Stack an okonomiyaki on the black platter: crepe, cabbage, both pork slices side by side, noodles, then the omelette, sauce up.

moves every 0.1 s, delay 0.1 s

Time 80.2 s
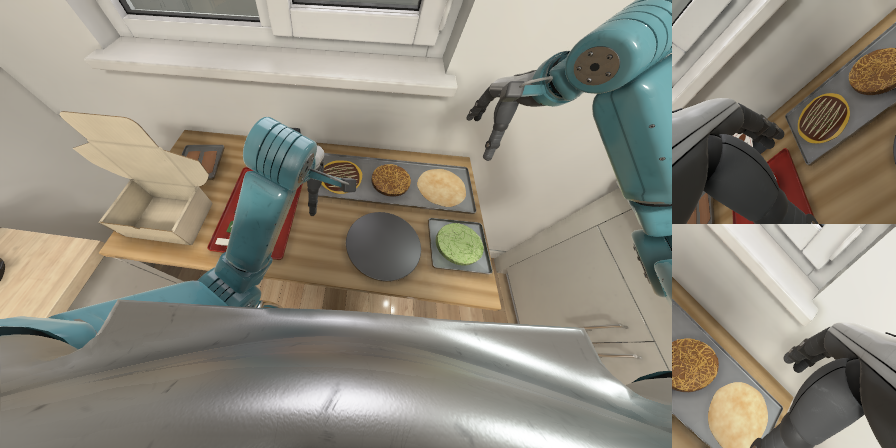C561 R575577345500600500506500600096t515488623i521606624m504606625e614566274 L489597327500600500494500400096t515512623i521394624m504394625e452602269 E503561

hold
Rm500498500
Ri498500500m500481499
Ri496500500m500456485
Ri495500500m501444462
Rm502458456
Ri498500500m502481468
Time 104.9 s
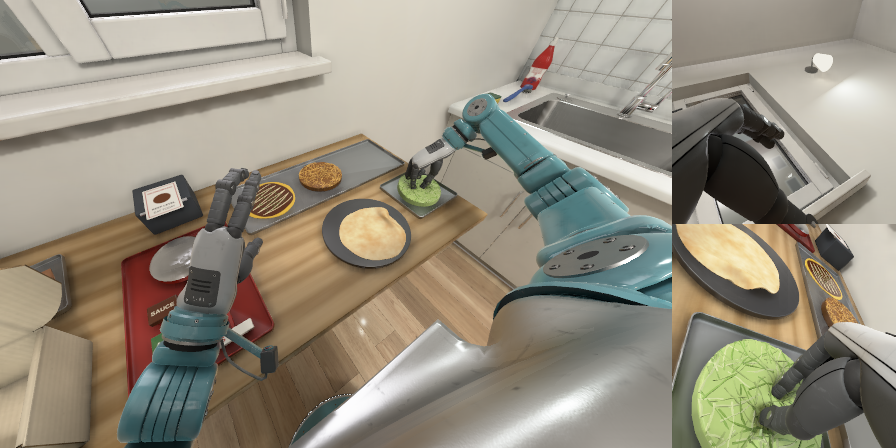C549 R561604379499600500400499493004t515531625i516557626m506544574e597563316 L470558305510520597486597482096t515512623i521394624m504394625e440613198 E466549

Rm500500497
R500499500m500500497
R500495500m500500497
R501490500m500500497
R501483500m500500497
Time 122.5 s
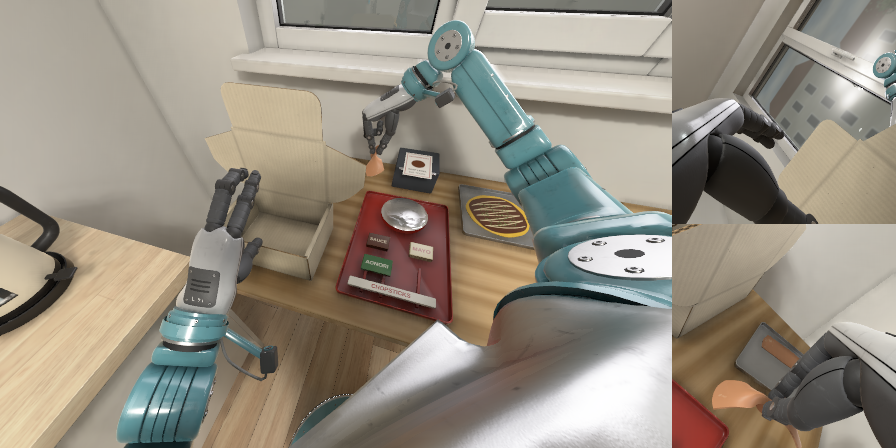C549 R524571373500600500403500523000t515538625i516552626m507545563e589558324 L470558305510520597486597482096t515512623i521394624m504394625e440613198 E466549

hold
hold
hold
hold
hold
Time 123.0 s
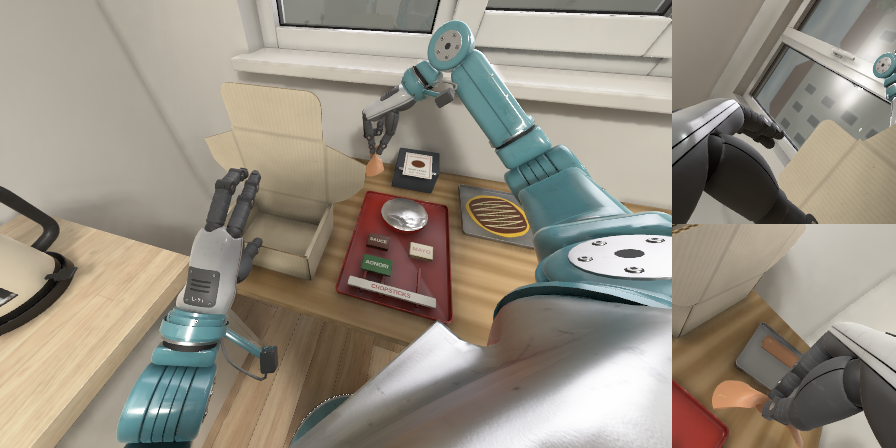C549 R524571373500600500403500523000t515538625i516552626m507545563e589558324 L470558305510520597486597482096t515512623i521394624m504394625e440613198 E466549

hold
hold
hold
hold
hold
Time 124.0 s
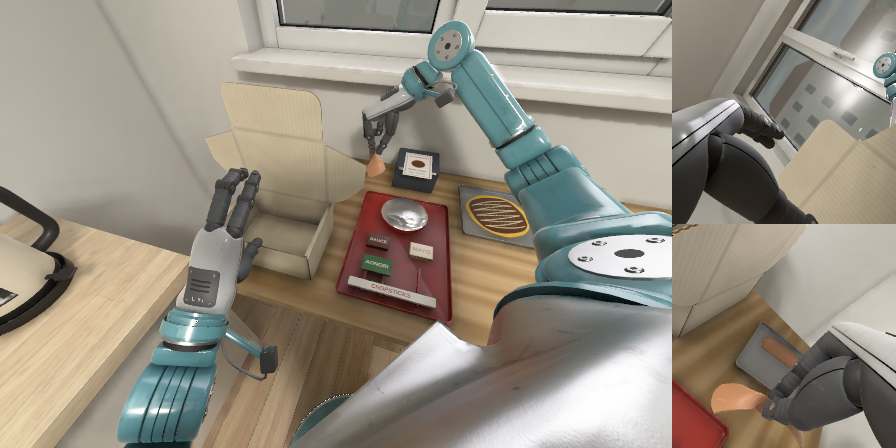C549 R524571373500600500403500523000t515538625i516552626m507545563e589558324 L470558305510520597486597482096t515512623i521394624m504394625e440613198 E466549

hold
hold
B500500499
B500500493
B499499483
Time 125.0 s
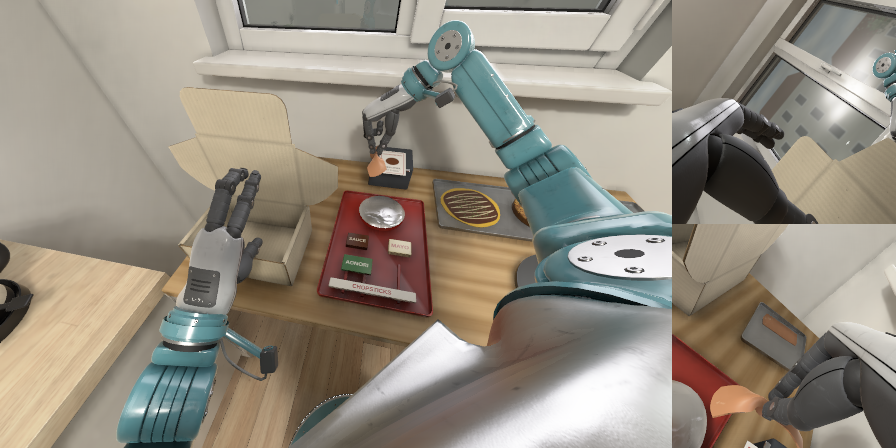C549 R525571373500600500403500523000t515538625i516552626m507545563e589558324 L470558305510520597486597482096t515512623i521394624m504394625e440613198 E466549

B497496432
B496495427
B496495423
B497494421
B497494421
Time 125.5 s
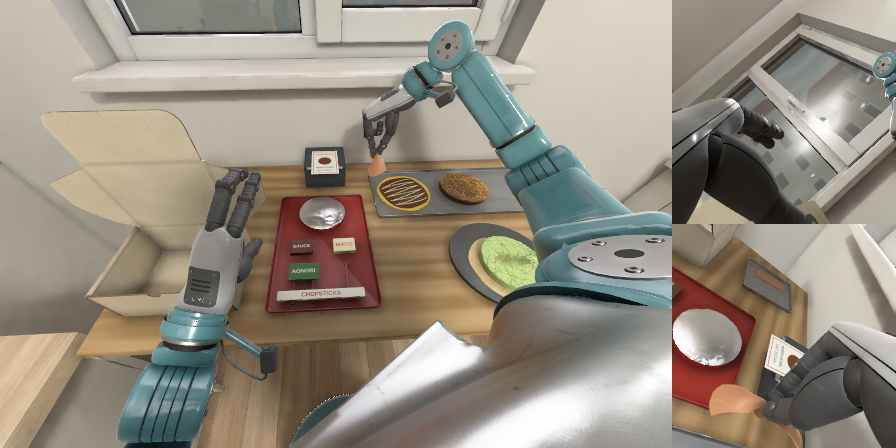C549 R525571373500600500403500523000t515538625i516552626m507545563e588558324 L470558305510520597486597482096t515512623i521394624m504394625e440613198 E466549

B496495421
B496495423
B497495426
B497495431
B497496437
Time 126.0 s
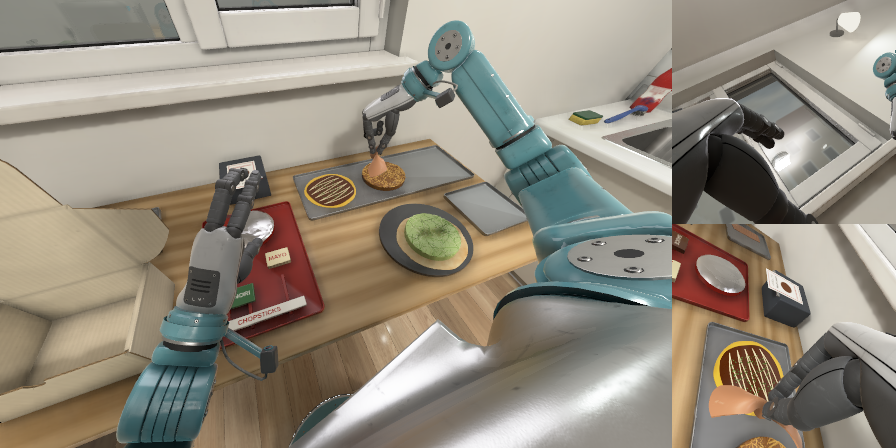C549 R524571373500600500403500523000t515538625i516552626m507545563e589558324 L470558305510520597486597482096t515512623i521394624m504394625e440613198 E466549

B498496444
B498497452
B498497461
B499498471
B500499482
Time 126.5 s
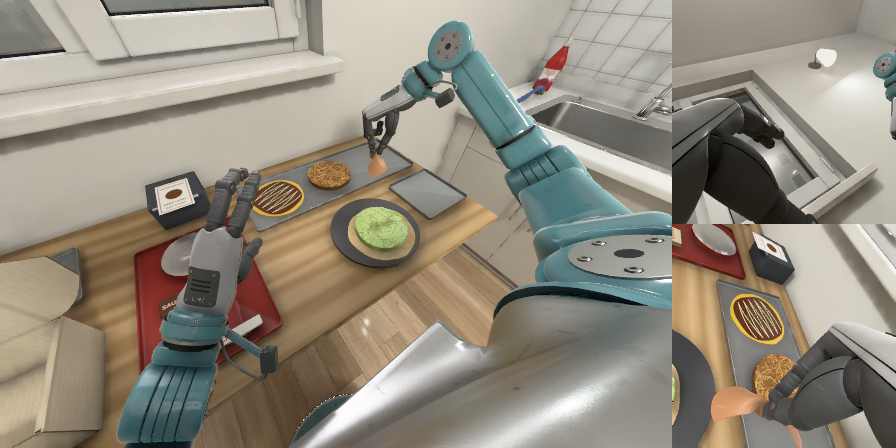C549 R524571373500600500403500523000t515538625i516552626m507545563e589558324 L470558305510520597486597482096t515512623i521394624m504394625e440613198 E466549

B500500492
hold
hold
hold
hold
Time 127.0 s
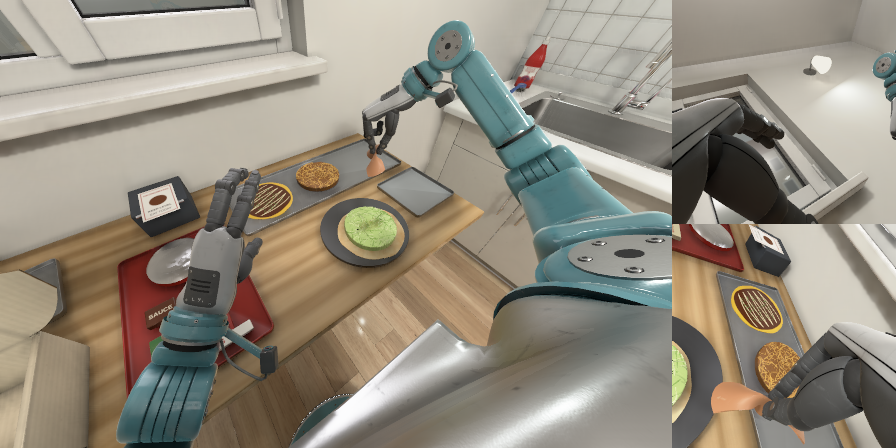C549 R524571373500600500403500523000t515538625i516552626m507545563e588558324 L470558305510520597486597482096t515512623i521394624m504394625e440613198 E466549

hold
hold
hold
hold
hold
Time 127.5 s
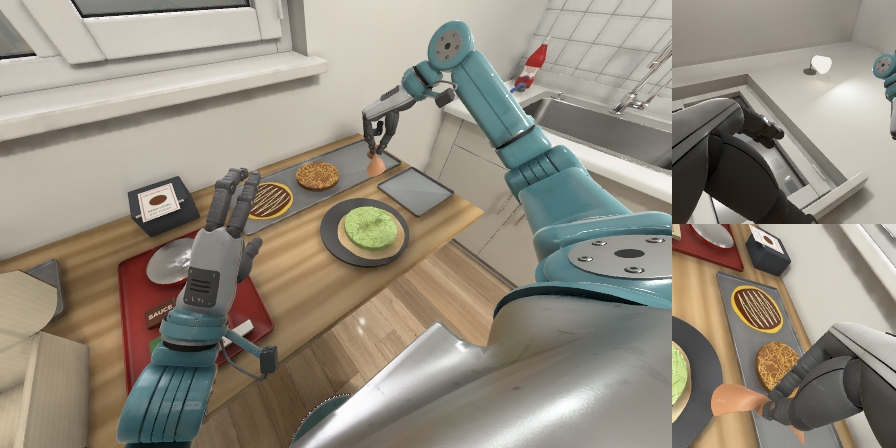C549 R524571373500600500403500523000t515538625i516552626m507545563e589558324 L470558305510520597486597482096t515512623i521394624m504394625e440613198 E466549

hold
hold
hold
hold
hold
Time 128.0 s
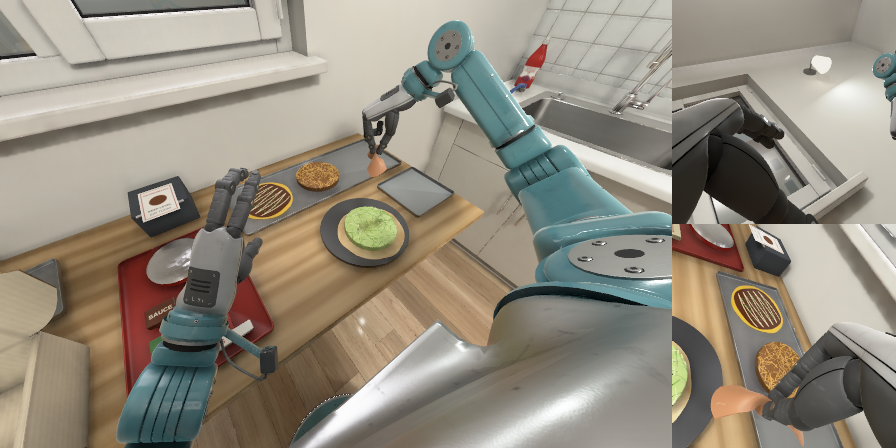C549 R524571373500600500403500523000t515538625i516552626m507545563e588558324 L470558305510520597486597482096t515512623i521394624m504394625e440613198 E466549

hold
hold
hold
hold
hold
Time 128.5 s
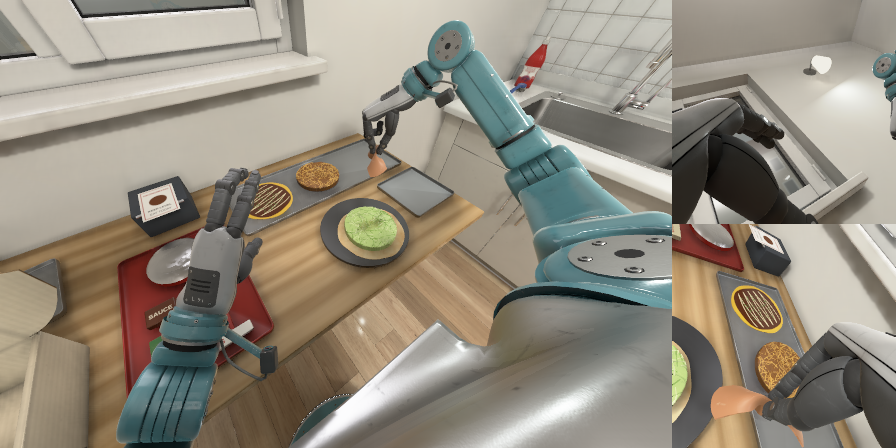C549 R524571373500600500403500523000t515538625i516552626m507545563e589558324 L470558305510520597486597482096t515512623i521394624m504394625e440613198 E466549

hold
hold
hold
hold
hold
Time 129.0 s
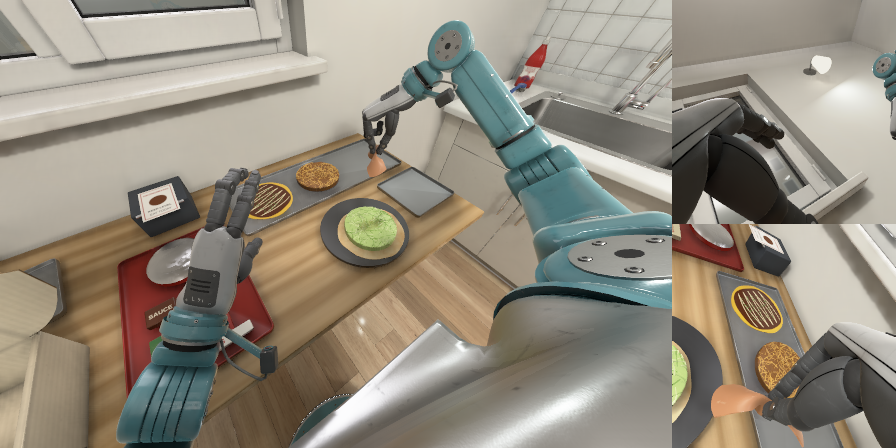C549 R524571373500600500403500523000t515538625i516552626m507545563e589558324 L470558305510520597486597482096t515512623i521394624m504394625e440613198 E466549

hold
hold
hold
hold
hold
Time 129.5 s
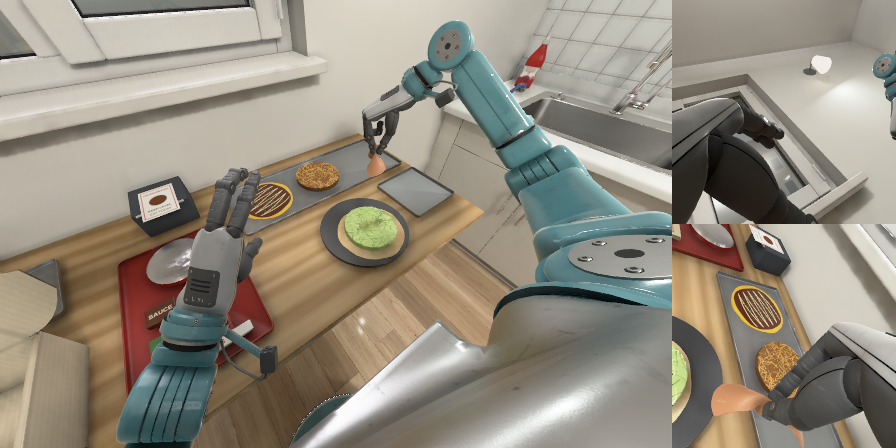C549 R524571373500600500403500523000t515538625i516552626m507545563e589558324 L470558305510520597486597482096t515512623i521394624m504394625e440613198 E466549

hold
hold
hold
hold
R501507485500489500500
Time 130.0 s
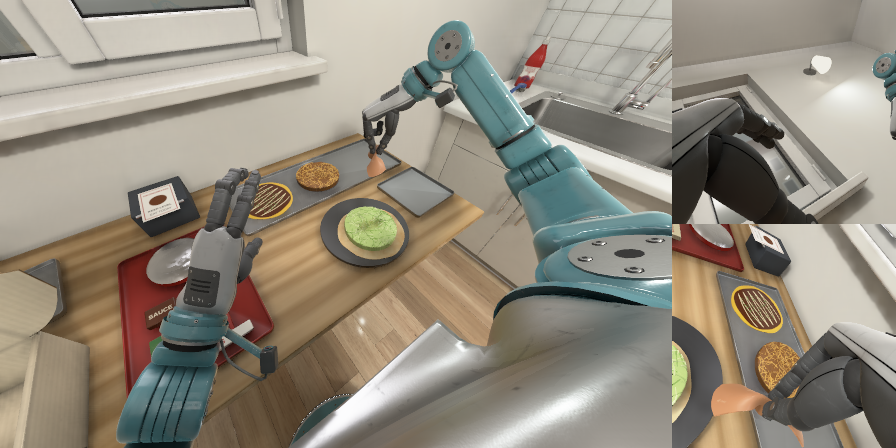C549 R524571373500600500403500523000t515538625i516552626m507545563e589558324 L470558305510520597486597482096t515512623i521394624m504394625e440613198 E466549

R501513469500479500500
R502517461500474500500
R502517459500474500500
R502518459500474500500
R502518460499475500500
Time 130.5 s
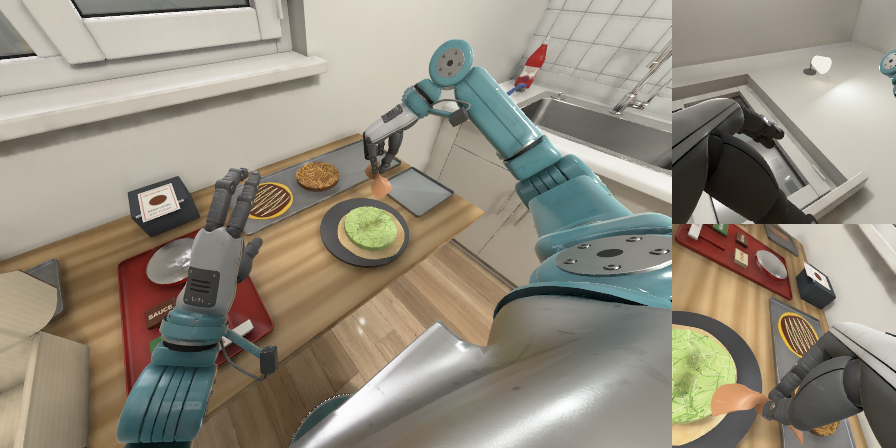C549 R525577358500600500400500490000t515538625i516552626m507545563e594561320 L470558305510520597486597482096t515512623i521394624m504394625e440613198 E466549

R502521465499479500500
R501524472499484500500
R501526483499491500500
R500527494
R500525500500499500500
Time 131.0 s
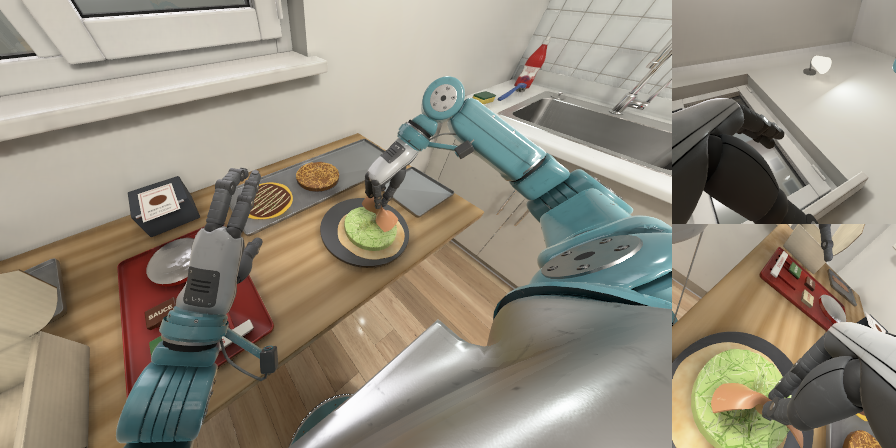C549 R526589342500600500409500458000t515538625i516552626m507545563e598564315 L470558305510520597486597482096t515512623i521394624m504394625e440613198 E466549

R500521500
R500512500
R500505500
hold
hold
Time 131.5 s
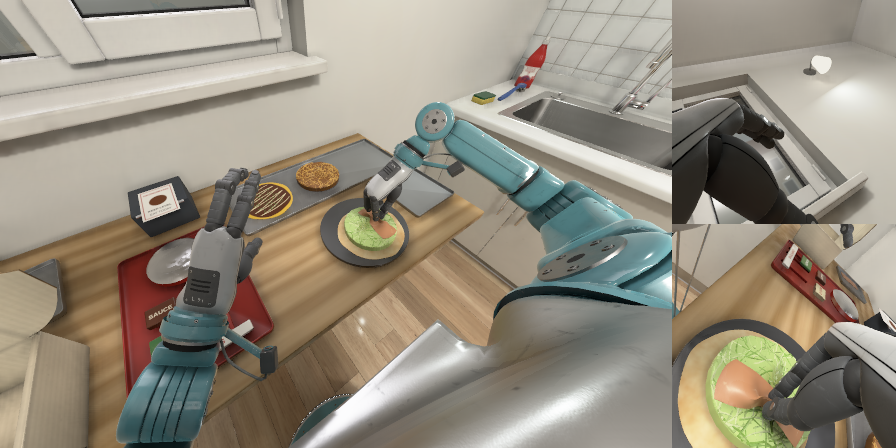C549 R526597342500600500410500457000t515538625i516552626m507545563e599567313 L470558305510520597486597482096t515512623i521394624m504394625e440613198 E466549

hold
R500499500t501511496i502488496m500499501
Rt500502498i500499499m500499505
R500499500t500491499i499512500m500498510
R500499500t500489500i499516500m500500508
R500499500t500489500i498519499m500500506
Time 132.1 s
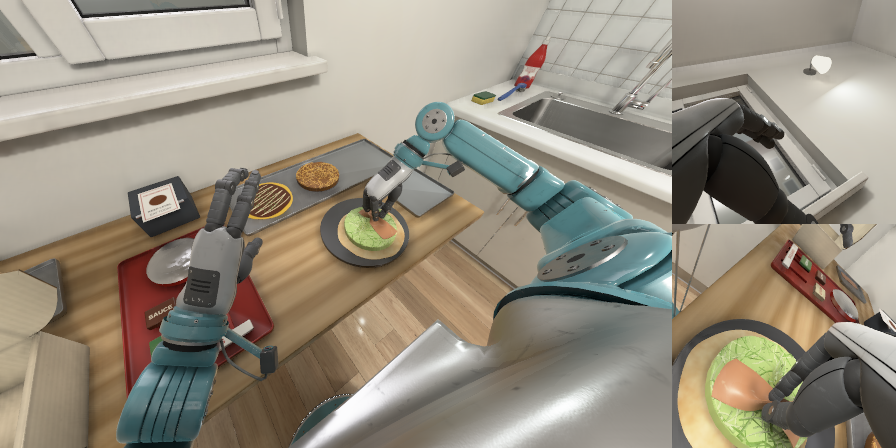C549 R526597342500600500410500457001t515534624i516556626m507543570e599567313 L470558305510520597486597482096t515512623i521394624m504394625e440613198 E466549

R500497500t500494500i499515498
R500491500i499507499
R502483501i500499500m500500501
R507472504
R513464507
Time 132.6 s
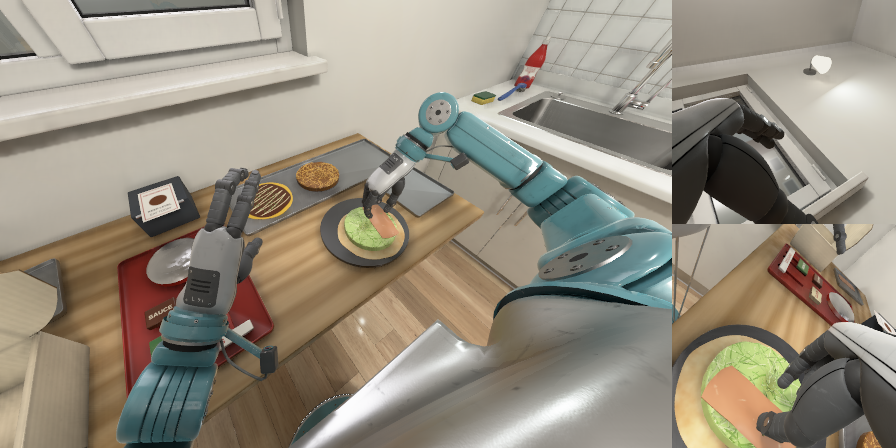C549 R526592342500600500410500457017t515525624i515571625m507544574e599566313 L470558305510520597486597482096t515512623i521394624m504394625e440613198 E466549

R518459508
R519460508
R512475505
R504491502
hold
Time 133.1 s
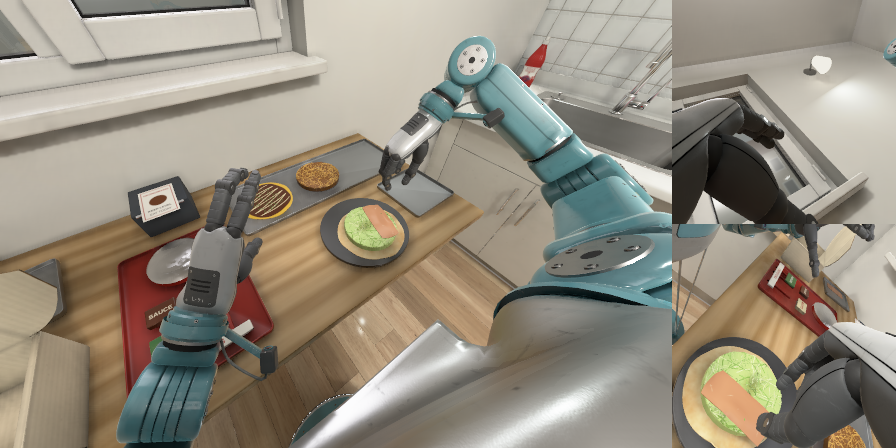C549 R534575346500600500410500457016t515525624i515569625m507544574e600557316 L470558305510520597486597482096t515512623i521394624m504394625e440613198 E466549

hold
hold
R499498511500509500500t500494500i500505500
R498497522500519500500
R498496528500523500500t500495500
R499497528500523500500
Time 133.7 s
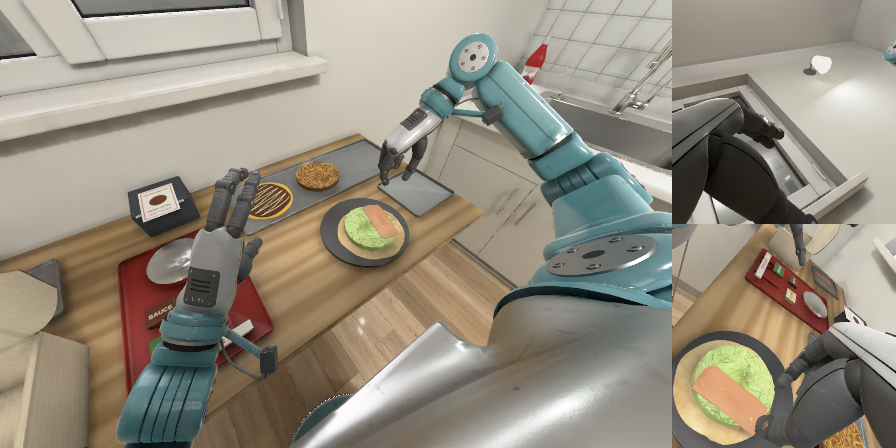C549 R533574350500600499405500469022t515521624i515573625m507544574e600557316 L470558305510520597486597482096t515512623i521394624m504394625e440613198 E466549

R498496528500523500500
R498496527501523500500
R498496527501523500500
R499496527500523500500
R498496527500523500500
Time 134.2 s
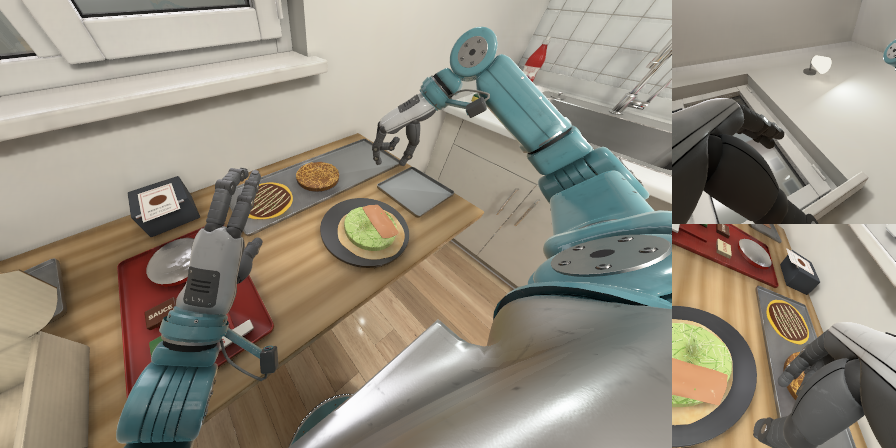C549 R533572365500600499401500511024t515520624i515574625m507544574e599556318 L470558305510520597486597482096t515512623i521394624m504394625e440613198 E466549

R498497525501522500500
R499498516501514500500
R500499506
hold
hold
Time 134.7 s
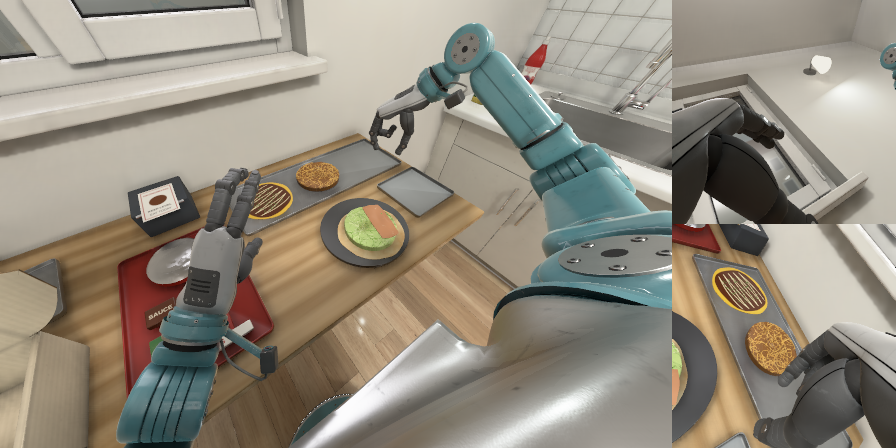C549 R532571374500600499408500539024t515520624i515574625m507544574e596555320 L470558305510520597486597482096t515512623i521394624m504394625e440613198 E466549

B500500502
B501501509
B501502518
B502503528
B502503537
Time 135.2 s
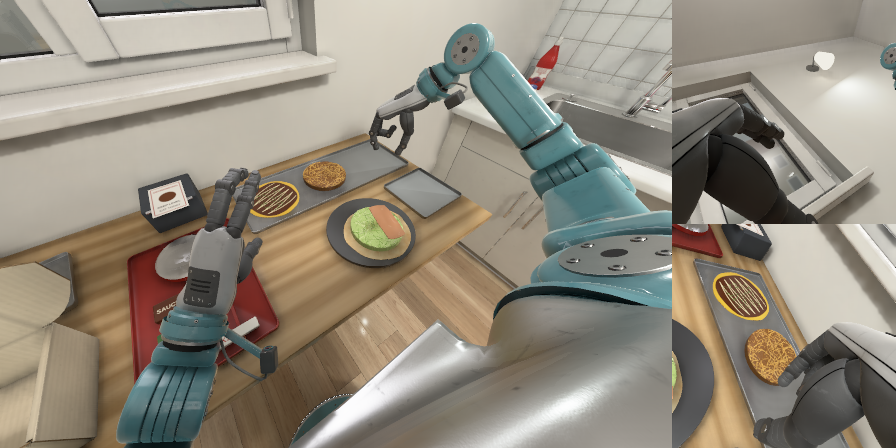C549 R532571374500600500408500539024t515520624i515574625m507544574e597555319 L470558305510520597486597482096t515512623i521394624m504394625e440613199 E466549

B503504545
B504505552
B504506560
B504506566
B504506571
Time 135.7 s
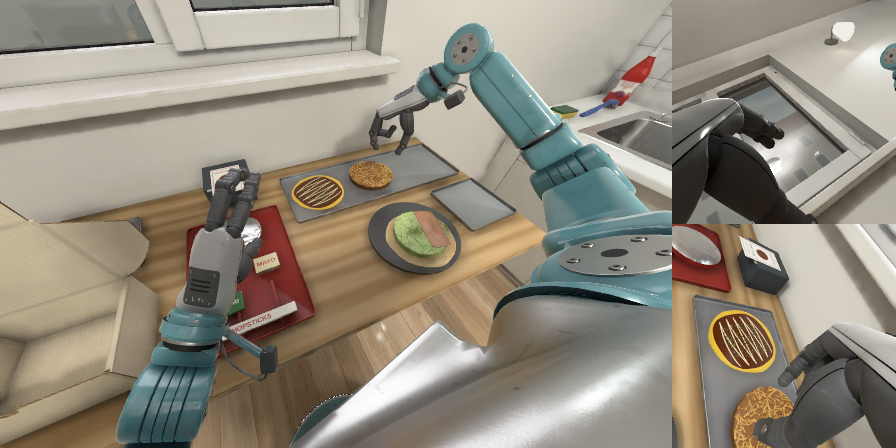C549 R532571374500600499408500539024t515520624i515574625m507544574e599555318 L470558305510520597486597482096t515512623i521394624m504394625e440613200 E466549

B505507575
B505507578
B505507580
B505508581
B505508580
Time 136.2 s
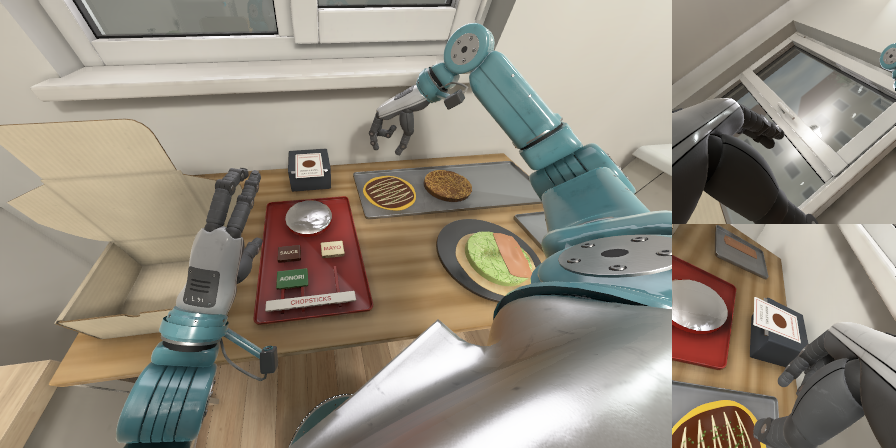C549 R532571374500600499408500539024t515520624i515574625m507544574e600555317 L470558305510520597486597482096t515512623i521394624m504394625e440613201 E466549

B505507579
B505507576
B505507572
B504506567
B504506562
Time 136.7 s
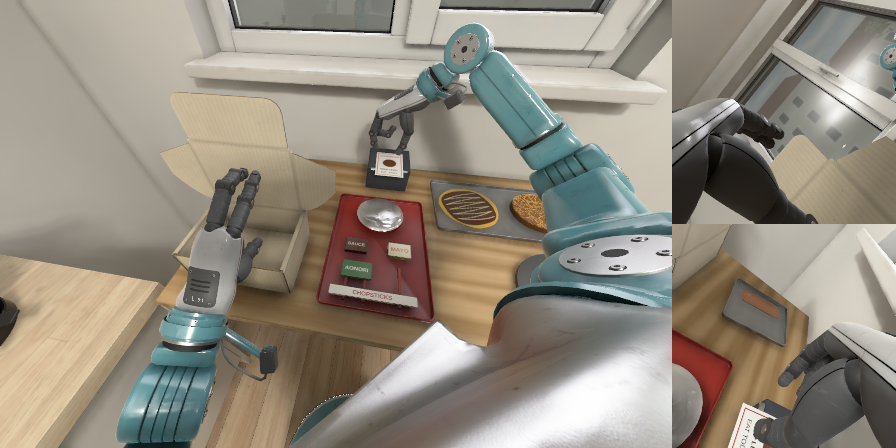C549 R532571374500600499408500539024t515520624i515574625m507544574e599555318 L470558305510520597486597482096t515512623i521394624m504394625e440613200 E466549

B504505555
B503504547
B502503539
B502503530
B502502521
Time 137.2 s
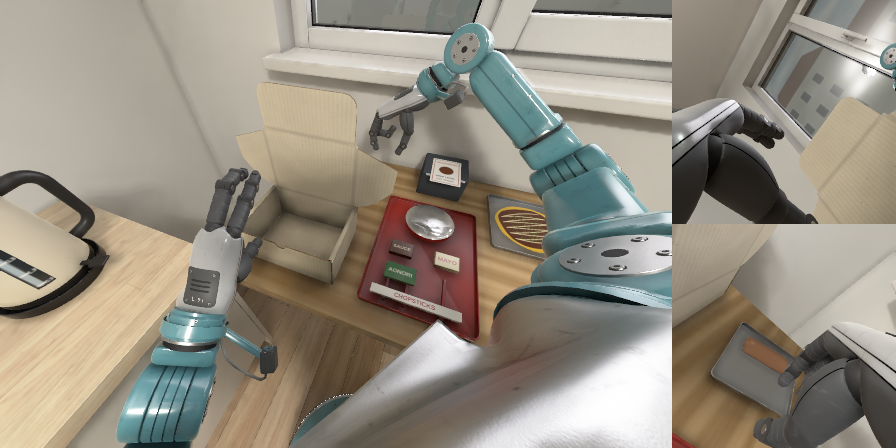C549 R532571374500600500408500539024t515520624i515574625m507544574e597556319 L470558305510520597486597482096t515512623i521394624m504394625e440613199 E466549

B501501512
hold
hold
hold
hold
